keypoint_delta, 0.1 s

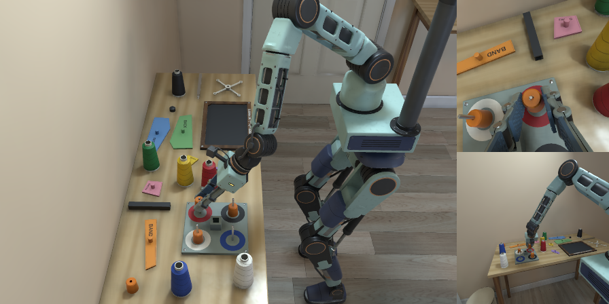R -73 988 866, -58 81 2, 2 0 100, 29. Base. Camera 1057, 1 67 74, 100 -1 0

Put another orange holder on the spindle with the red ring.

R500521500501500529499500471
